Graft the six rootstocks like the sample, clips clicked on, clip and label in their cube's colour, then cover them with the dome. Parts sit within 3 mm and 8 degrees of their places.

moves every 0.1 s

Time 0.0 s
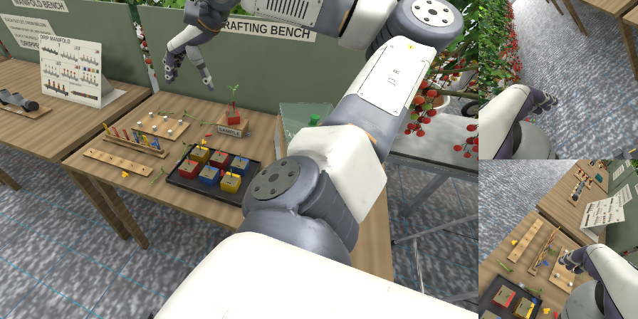C546 R469567380500600500407500537096t515488623i521606624m504606625r487607622l472604602e568533346 L400588270500600500593500463096t515512623i521394624m504394625r487393622l472396602e394527183 E432545

hold
Lm500502500
Li498500500m500519499r500511501l500502501
Li496500500m500544485r500542494l502524507
Li495500500m502555462r502563467l506554496
Lm502541456r503550448l507561468
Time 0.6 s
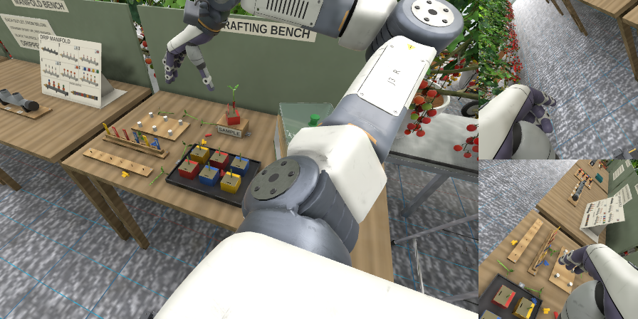C546 R469567380500600500407500537096t515488623i521606624m504606625r487607622l472604602e568533346 L400588270500600500593500463076t515512623i517395624m505448599r488450602l476438605e394527183 E432545

Li498500500m502517469r502523457l505538455
Ll501511465
Lm500501494l500500486
Lm500500496r500500498l500498495
Lr500500498l500499497 B500500498
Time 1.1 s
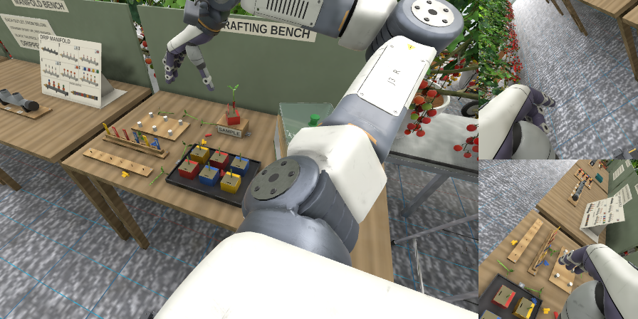C546 R469567380500600500407500537096t515488623i521606624m504606625r487607622l472604602e568533346 L400588270500600500593500463072t515512623i515395624m506457576r490461570l478462562e394527183 E432545

Lr500500498 B501500493
Lr500500498l501500499 B502500486
Ll501500499 B504500479
Lr500500498 B505500472
Lr500499499 B506500466
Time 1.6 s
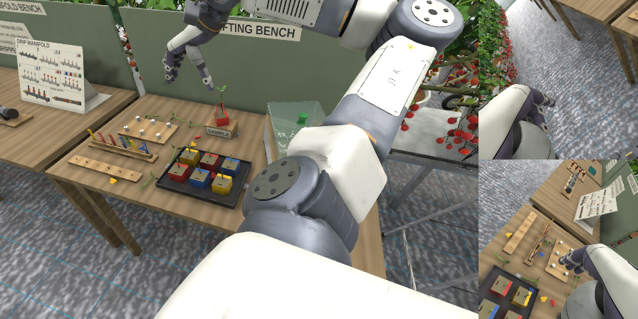C546 R469567380500600500407500537096t515488623i521606624m504606625r487607622l472604602e567533346 L400588270500600500593500463072t515512623i515394624m506456575r490461567l479461560e395527181 E432545

Lr500499499 B507501459
B508501453
B509501447
B511501441
B512502436
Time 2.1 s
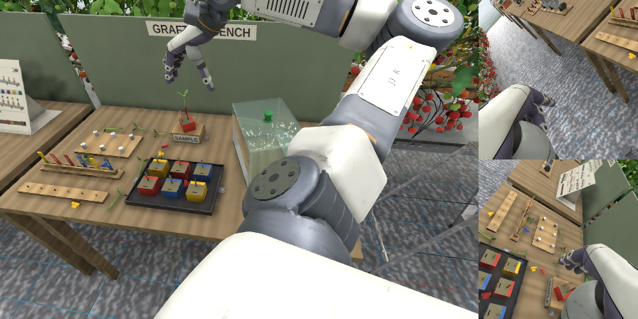C545 R469567380500600500407500537096t515488623i521606624m504606625r487607622l472604602e568533346 L400588270500600500593500463072t515512623i515394624m506456575r490460566l479461560e394527183 E432545

B513504432
B514505427
B515505424
B516506420
B516508417
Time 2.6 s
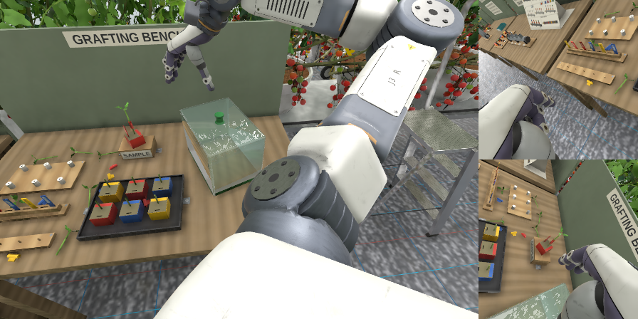C546 R469567380500600500407500537096t515488623i521606624m504606625r487607622l472604602e565533347 L400588270500600500593500463072t515512623i515394624m506456575r490460566l479461560e397527180 E432545

B516509415
B516510413
B516511412
B515512413
B514514412
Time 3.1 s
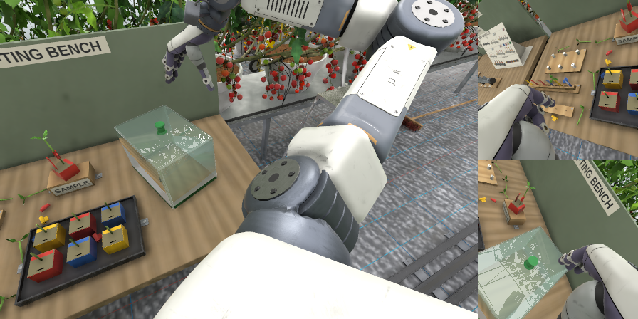C546 R469567380500600500407500537096t515488623i521606624m504606625r487607622l472604602e568533345 L400588270500600500593500463072t515512623i515394624m506456575r490460566l479461560e395527183 E432545

B513515412
B512514414
B511514416
B509514420
B507515421
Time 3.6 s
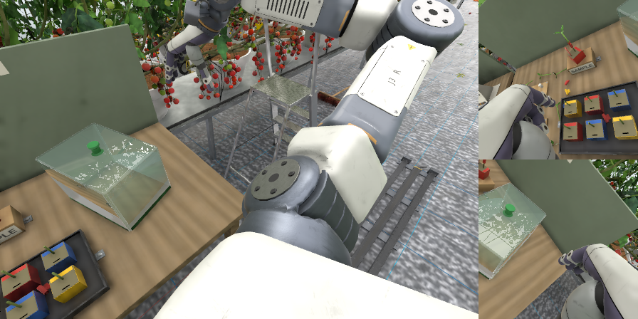C546 R469567380500600500407500537096t515488623i521606624m504606625r487607622l472604602e565533347 L400588270500600500593500463072t515512623i515394624m506456575r490460566l479461560e396527180 E432545

B506514426
B505513431
B504512435
B503511439
B503510444
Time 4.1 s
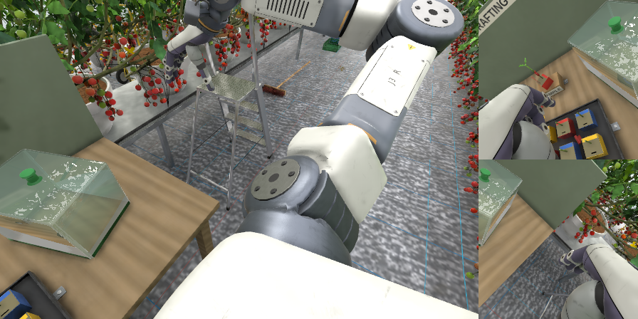C546 R469567380500600500407500537096t515488623i521606624m504606625r487607622l472604602e568533345 L400588270500600500593500463072t515512623i515394624m506456575r490460566l479461560e395527183 E432545

B502508450
B501507457
B500506463
B500505469
B500504476
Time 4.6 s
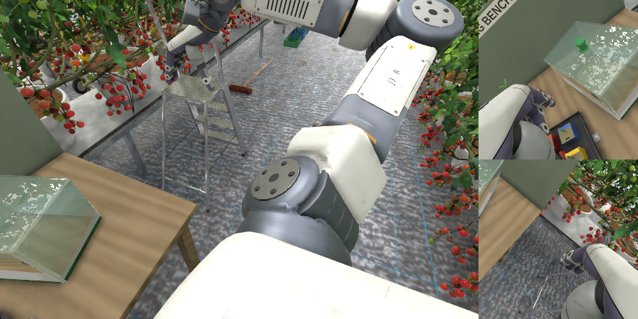C546 R469567380500600500407500537096t515488623i521606624m504606625r487607622l472604602e568533346 L400588270500600500593500463072t515512623i515394624m506456575r490460566l479461560e394527183 E432545

B500503483
B500502491
hold
hold
hold
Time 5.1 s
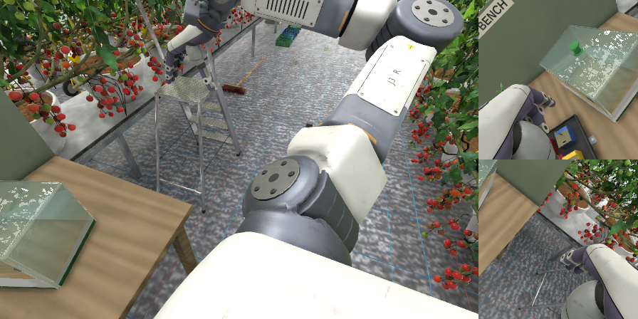C546 R469567380500600500407500537096t515488623i521606624m504606625r487607622l472604602e568533346 L400588270500600500593500463072t515512623i515394624m506456575r490460566l479461560e395527183 E432545

E511500
E533500
E564500
E597500
E625500
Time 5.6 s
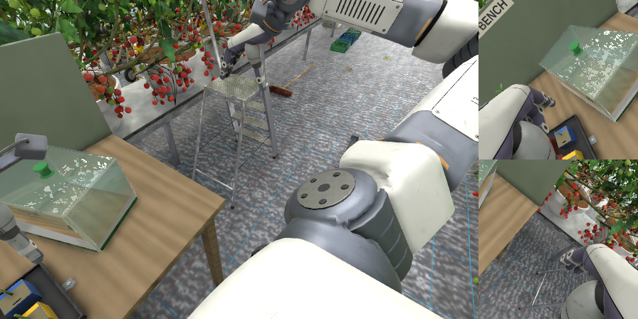C546 R511567383500600500421500561096t515488623i521606624m504606625r487607622l472604602e597533322 L415588296500600500579500439072t515512623i515394624m506456575r490460566l479461560e386527213 E448545

E646500
E659500
E662500
E654500
E638500
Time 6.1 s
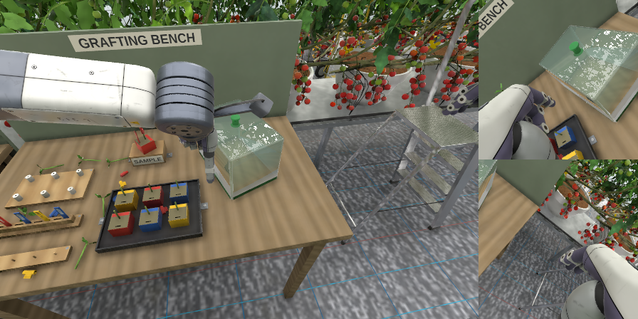C546 R621567326500600500491500600096t515488623i521606624m504606625r487607622l472604602e635533221 L491588336500600500509500400072t515512623i515394624m506456575r490460566l479461560e411527301 E495545

E612500
E580500
hold
hold
hold
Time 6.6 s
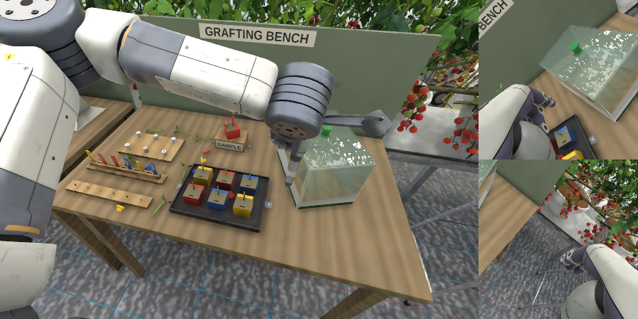C546 R646567279500600500525500597096t515488623i521606624m504606625r487607622l472604602e625533176 L528588333500600500475500403072t515512623i515394624m506456575r490460566l479461560e441527327 E515545

hold
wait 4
L501501499499500499500
L502502496497499498500
L503505492493498496500e499501500
L504507488489496494500e497501500
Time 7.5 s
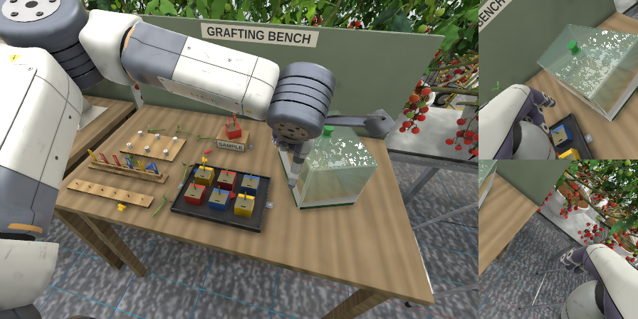C546 R646567278500600500526500597096t515488623i521606624m504606625r487607622l472604602e624533175 L529588331503600496475497403072t515512623i515394624m506456575r490460566l479461560e441527327 E515545

L506508483486494492500e496501500
L508508479482492490500e496503501
L510507474479491488500e495504501
L512505471475488487500e494504501
L514503468471486486500e493506501
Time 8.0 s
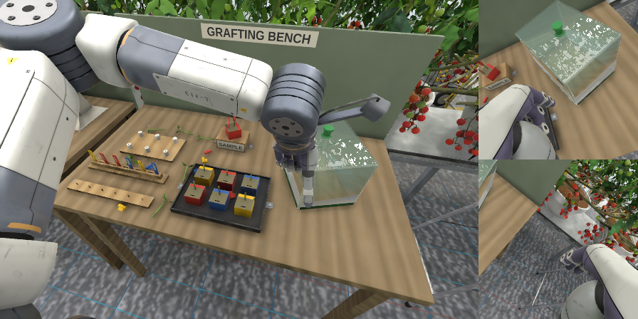C546 R646567278500600500525500597096t515488623i521606624m504606625r487607622l472604602e624533175 L534592319521592468486471405072t515512623i515394624m506456575r490460566l479461560e439529328 E515545

L516498466467482485500e491506501
L518492466463479484500e490507501
L519486466460476484500e490507501
L521479470457473485500e490507501
L523472475453470486500e490508501
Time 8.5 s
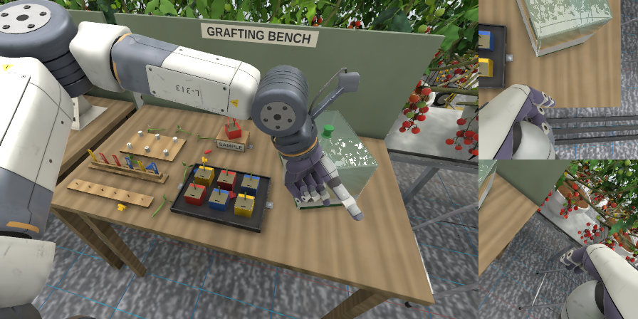C546 R646567278500600500526500597096t515488623i521606624m504606625r487607622l472604602e624533175 L544586302559551438502422437072t515512623i515394624m506456575r490460566l479461560e435531328 E515545

L524465484449467487500e489509501
L524460494446464488500e488510501
L523457505442462489500e487511501
L521458517439461491500e488511501
L517461530436460492500e488511500
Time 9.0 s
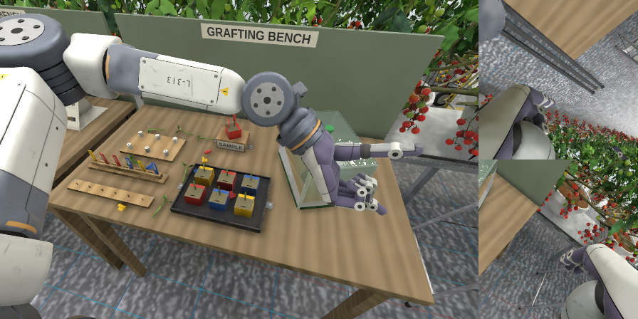C546 R646567278500600500525500597096t515488623i521606624m504606625r487607622l472604602e624533175 L556567300592494462499401514072t515512623i515394624m506456575r490460566l479461560e430535328 E515545

L512467542434460493500e488511500
L505475552432459494500e487512500
L498484561429458494500
L491496565429458494500
L484508565429459493500
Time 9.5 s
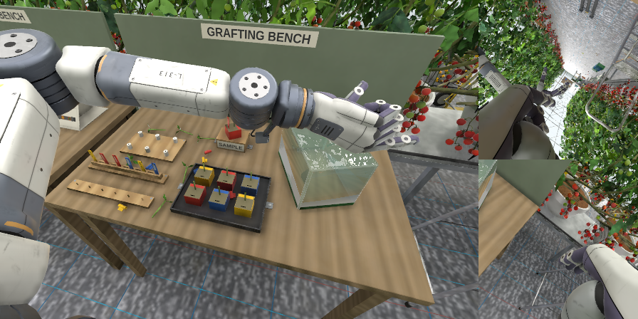C546 R646567278500600500526500597096t515488623i521606624m504606625r487607622l472604602e624533175 L559554326588489546453467582072t515512623i515394624m506456575r490460566l479461560e424539328 E515545

L478519561431459493500
L473529557430457492500
L470535548432457491500e495506499
L469538539434456490500e498505500
L470536528440457489500e501501500
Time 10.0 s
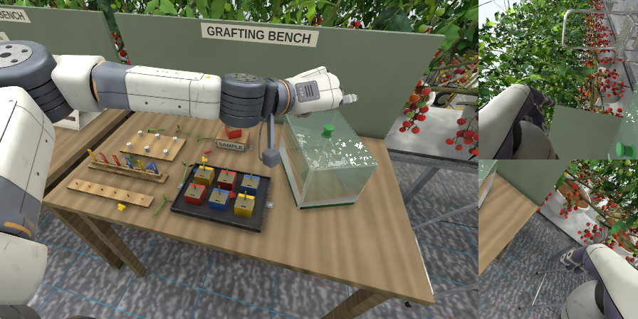C546 R647567278500600500526500597096t515488623i521606624m504606625r487607622l472604602e624533175 L544570356541564565413549507072t515512623i515394624m506456575r490460566l479461560e421543328 E515545

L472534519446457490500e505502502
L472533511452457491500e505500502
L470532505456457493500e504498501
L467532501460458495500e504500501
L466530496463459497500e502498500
